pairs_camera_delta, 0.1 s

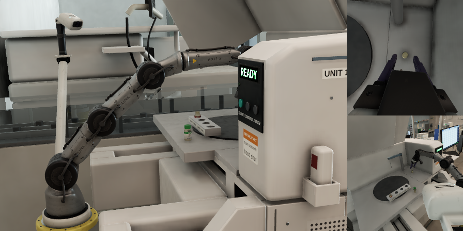R 341 16 1245, 52 81 26, 18 19 -96, 47. Camera 377, -4 -98 -20

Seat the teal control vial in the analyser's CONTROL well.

position x=+2 y=+7 z=+1
